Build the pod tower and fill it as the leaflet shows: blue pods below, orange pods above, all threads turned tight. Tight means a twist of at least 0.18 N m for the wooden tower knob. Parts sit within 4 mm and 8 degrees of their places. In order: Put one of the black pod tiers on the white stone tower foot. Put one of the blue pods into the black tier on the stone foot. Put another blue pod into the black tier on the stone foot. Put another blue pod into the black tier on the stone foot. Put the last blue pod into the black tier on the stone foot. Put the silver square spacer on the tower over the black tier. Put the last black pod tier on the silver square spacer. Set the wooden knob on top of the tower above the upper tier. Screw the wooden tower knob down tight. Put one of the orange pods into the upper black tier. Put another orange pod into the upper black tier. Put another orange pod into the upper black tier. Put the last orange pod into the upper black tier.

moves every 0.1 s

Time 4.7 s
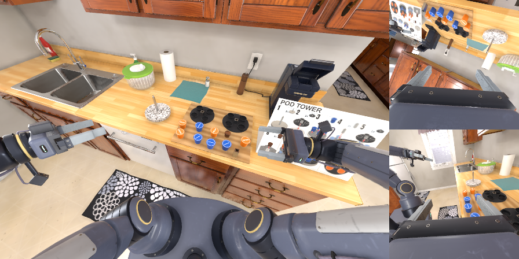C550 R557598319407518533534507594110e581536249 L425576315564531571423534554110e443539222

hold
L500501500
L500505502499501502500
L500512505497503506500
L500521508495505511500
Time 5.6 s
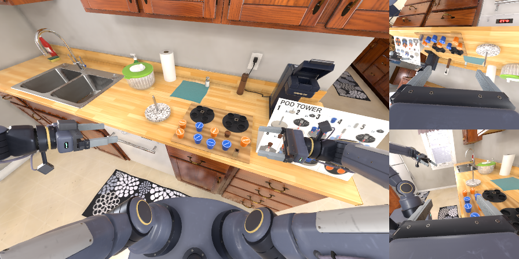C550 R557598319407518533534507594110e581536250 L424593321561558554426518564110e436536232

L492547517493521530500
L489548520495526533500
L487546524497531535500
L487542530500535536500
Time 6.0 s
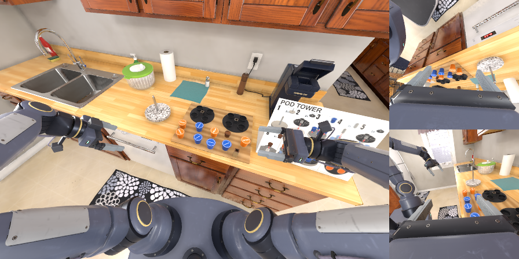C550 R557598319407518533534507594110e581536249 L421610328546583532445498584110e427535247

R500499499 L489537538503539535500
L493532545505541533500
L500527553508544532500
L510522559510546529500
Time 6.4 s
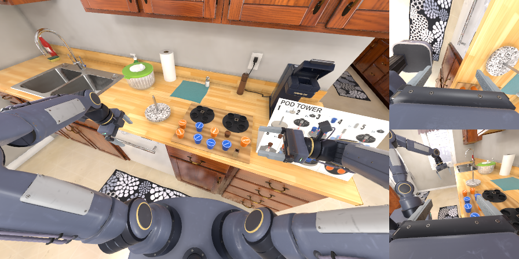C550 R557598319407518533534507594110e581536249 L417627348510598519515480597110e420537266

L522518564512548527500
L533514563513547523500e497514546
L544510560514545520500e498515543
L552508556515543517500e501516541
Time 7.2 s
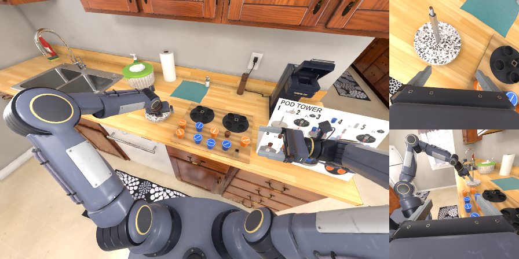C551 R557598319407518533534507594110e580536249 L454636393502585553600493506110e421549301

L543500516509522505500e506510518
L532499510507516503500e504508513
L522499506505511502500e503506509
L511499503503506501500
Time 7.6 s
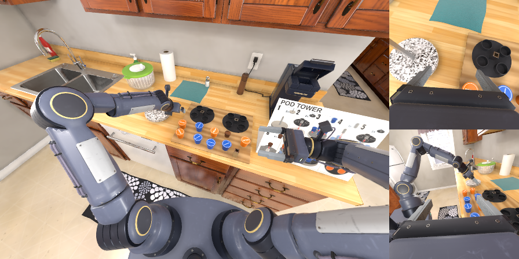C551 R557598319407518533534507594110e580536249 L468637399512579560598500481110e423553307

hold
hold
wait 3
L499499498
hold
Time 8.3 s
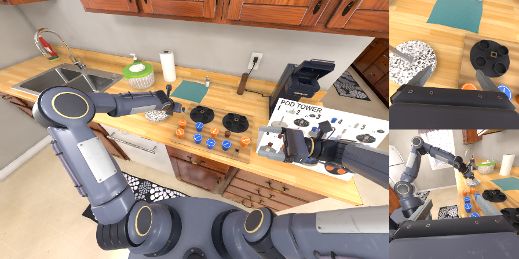C551 R557598319407518533534507594110e580536249 L469637399513579560598500479110e423553307

L499499498
hold
hold
hold
B502502491
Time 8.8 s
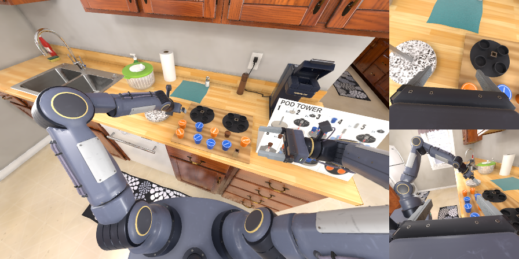C551 R557598319407518533534507594110e580536249 L469637399513579560598500479110e423553307

B505506475
B508510457
B511513444
B512514438
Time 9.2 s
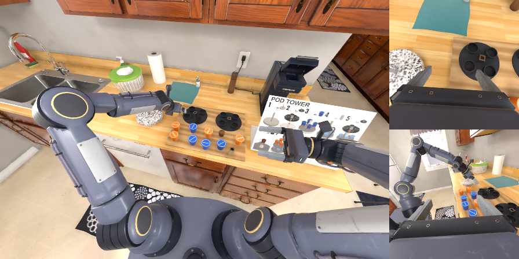C550 R557598319407518533534507594110e580536249 L469637399513579560598500479110e423553307

B512514438
B510512448
B507508462
B504504482
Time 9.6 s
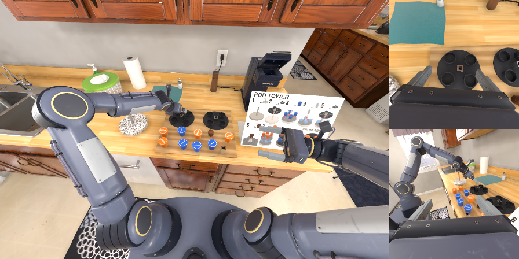C551 R557598319407518533534507594110e581536248 L469637399513579560598500479110e423553306

hold
hold
hold
hold
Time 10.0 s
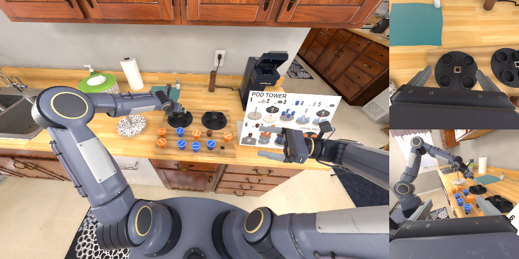C550 R557598319407518533534507594110e580536249 L469637399513579560598500479110e423553307

hold
L503509499500500500460
L507518498500500500460
L509522498500499500460
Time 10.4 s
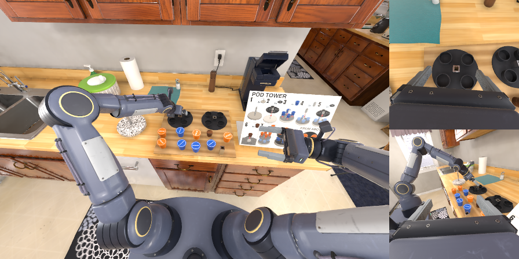C551 R557598319407518533534507594110e580536249 L471642399513579560598500479106e424554309

L507517498
L504510498500500500460
L501503498500500500462
hold
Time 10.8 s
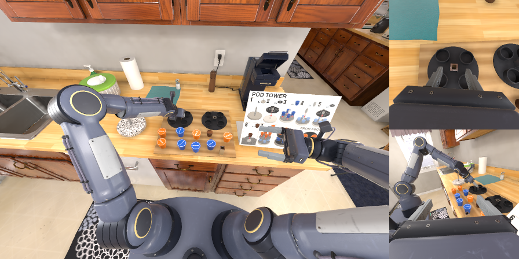C551 R557598319407518533534507594110e580536249 L473646399512579560598500480048e427554311

hold
hold
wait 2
L501510505
L502520511
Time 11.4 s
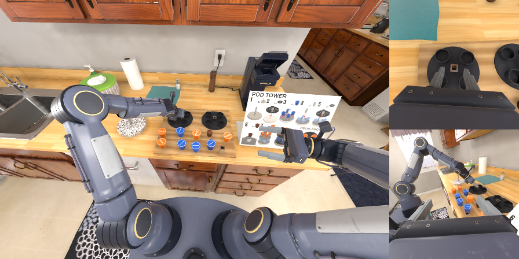C550 R557598319407518533534507594110e580536249 L473648400512579560598500480046e428555312

L502525511
L501520507
L501511502
L500503500
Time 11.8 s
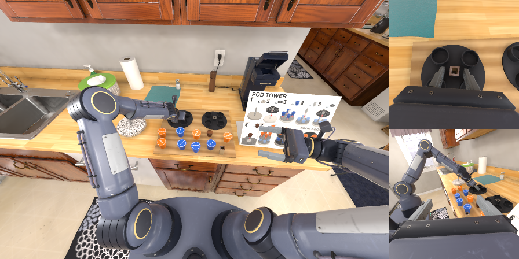C551 R557598319407518533534507594110e580536249 L473655403512579560598500480046e431560317

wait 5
L500499500
hold
hold
hold
L500499499500500500470
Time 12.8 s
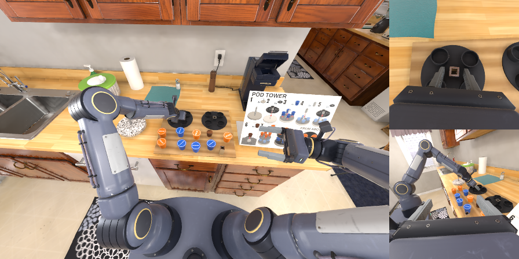C551 R557598319407518533534507594110e580536249 L474655403512579560598500480046e431560318

hold
hold
hold
hold
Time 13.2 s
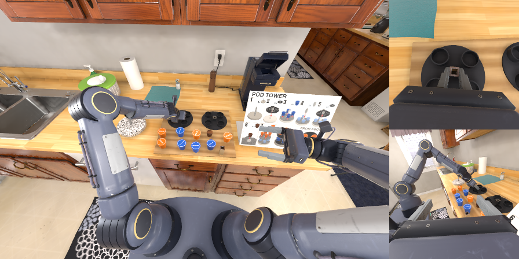C551 R557598319407518533534507594110e580536249 L474655403512579560598500480022e431560318

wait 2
L499499499500500499493
L498491498500500499504
L496476498500499500500
L490461498501496500500
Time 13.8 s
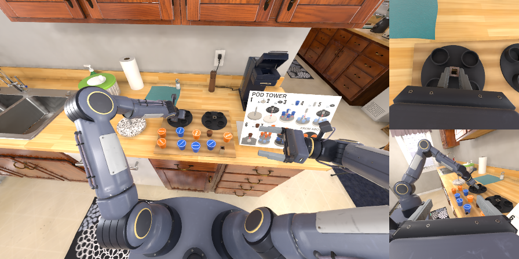C551 R557598319407518533534507594110e580536249 L473653403513579560598500480022e429558316

L482452498501491500500
L473452497500487500500e489483476
L465457496500484500500e490485477
L460461495500482500500
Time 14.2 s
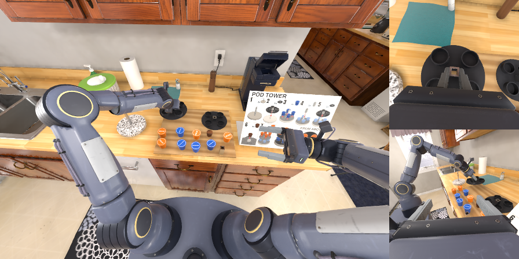C551 R557598319407518533534507594110e580536249 L463633402502579561600500497022e425551306

L460461495500481500500
L461462495500481500500
L461463495500482500500
L464467495500484500500
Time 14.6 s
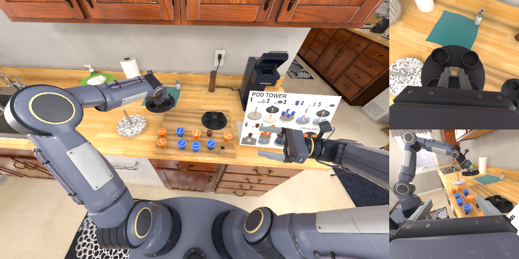C551 R557598319407518533534507594110e580536249 L446617400485579559597500524022e424546297

L470472496500486500500
L480480497500490501500
L490490498
L498497499501499500500
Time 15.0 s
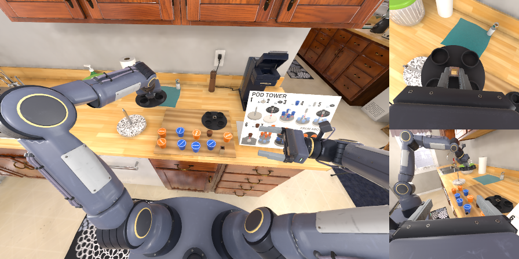C551 R557598319407518533534507594110e580536249 L437609399477579556593500538022e424544294

hold
L500499499
L492499497500502500500
L480499493500506500500
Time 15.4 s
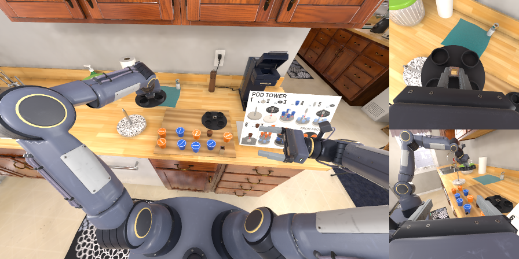C551 R557598319407518533534507594110e580536249 L436609399477579557593500537022e423544293

L467499490500510500500
L457499487500513500500
L453500486500515500500
L451500486500515500500
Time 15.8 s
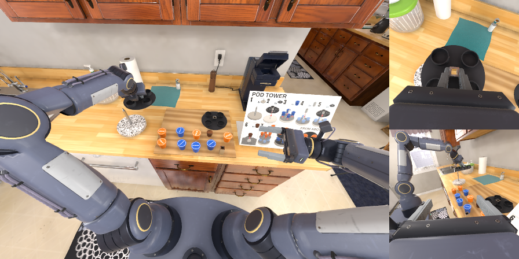C551 R557598319407518533534507594110e580536249 L423609395486579560597500523022e416543284

L452500486500515501500
L454500486500515501500
L461505488500513501500
L472515491500509500500e483509496
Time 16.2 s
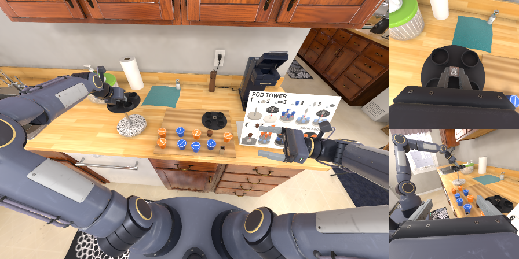C550 R557598319407518533534507594110e581536249 L402610389500579561600500500022e410544278

L484521494500505500500
L494521496
L500515498
L501510499
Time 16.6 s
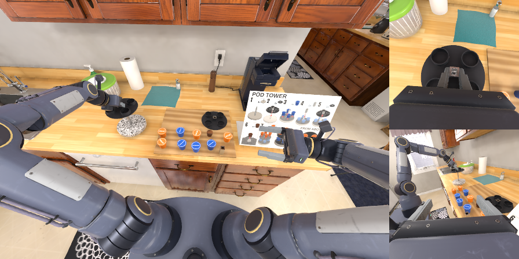C550 R557598319407518533534507594110e581536249 L398619388503579561600500495022e406547278

L500507499
L500506499
L500506498
L500506499
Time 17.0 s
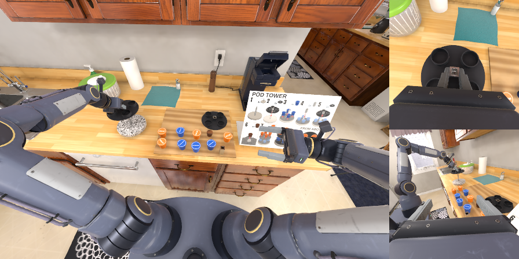C550 R557598319407518533534507594110e581536249 L398622388503579561600500496022e405548279

L500505499
L501505499
L500504498
L500502499
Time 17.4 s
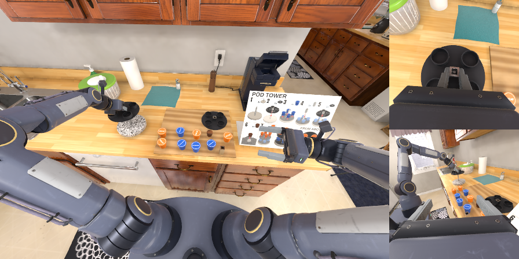C550 R557598319407518533534507594110e581536249 L398625388503579561600500496022e404548280

hold
hold
hold
L500503499
L500512499
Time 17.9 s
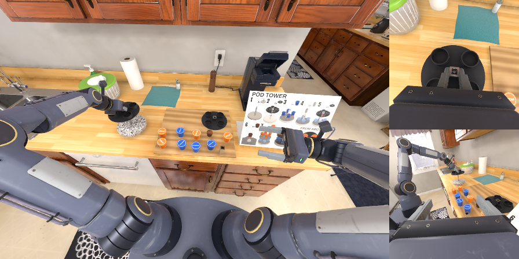C550 R557598319407518533534507594110e581536249 L398625388503579561600500496022e404549280

L500522499
L500529499
L500531499
L500533499
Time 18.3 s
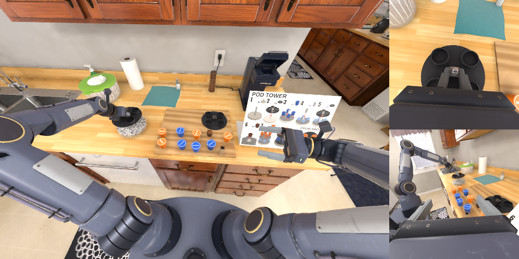C550 R557598319407518533534507594110e581536249 L398637388503579561600500496022e402552284

L500531499
L500527499
L500521499
L500516498
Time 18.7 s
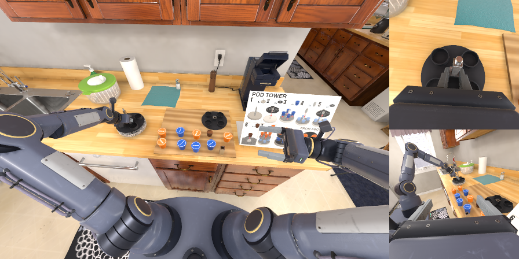C550 R557598319407518533534507594110e581536249 L398648388503579561600500496022e399556289

L500510498
hold
hold
hold
L500499499
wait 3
L500499499500500500540
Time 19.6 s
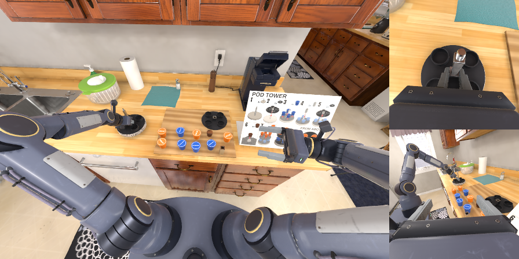C550 R557598319407518533534507594110e581536249 L398651388503579561600500496022e399557290

L500499499500500500540
L500499499500500500540
L500499499500500500540
L500499499500500500527
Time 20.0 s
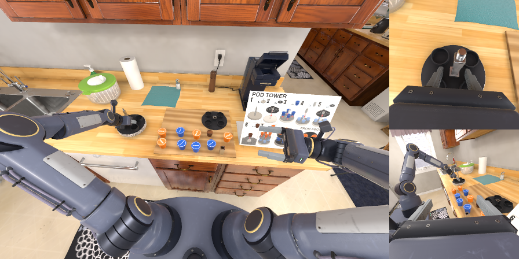C550 R557598319407518533534507594110e581536249 L398651388503579561600500496053e399557289

hold
hold
hold
L501495496
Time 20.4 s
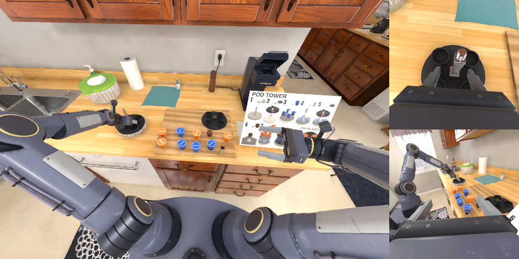C550 R557598319407518533534507594110e581536249 L398651388503579561600500496066e399557289

L501484487500501500500
L508477478
L523479473498503501500
L539487474496505501500
